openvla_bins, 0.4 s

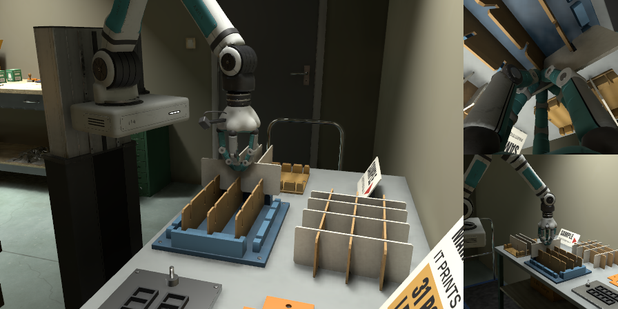R 19 24 978, 2 96 27, 32 -26 91, 12, tips 0 -10 145, 10 -3 147, 8 13 146, -8 14 146, -9 -2 149. Base. Camera 416, 0 -96 -28

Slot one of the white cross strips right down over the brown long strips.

128 136 131 128 128 128 0 128 128 128 128 129 128 128 128 128 128 128 128 128 128 128 128 128 128
